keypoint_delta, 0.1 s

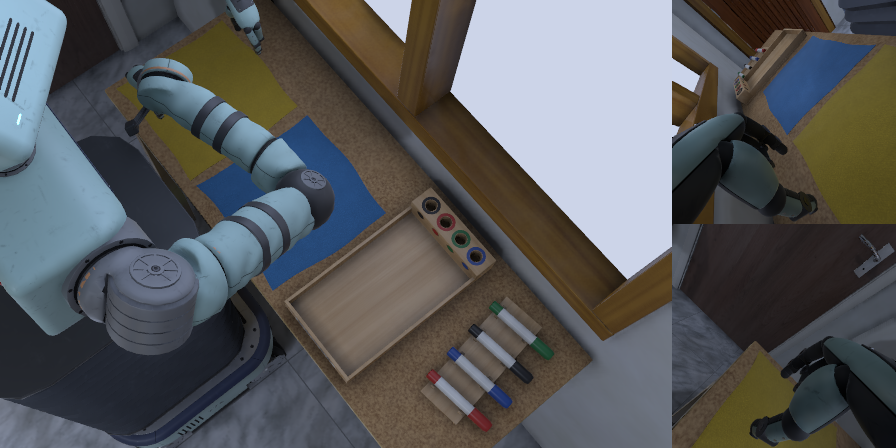R -332 1247 669, 0 100 0, -61 0 80, 34, tips 13 7 105, 13 71 105, 5 37 63. L -162 1249 800, 0 100 0, -61 0 79, 34, tips 13 -8 105, 13 -71 106, 5 -37 62. Base. Camera 1352, 0 94 33, 100 0 0

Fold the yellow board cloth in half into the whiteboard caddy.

R501531500498499504503499497t500500500i500500500m500500500 L501529500498500504504500497t500500500i500500500m500500500 B500500500
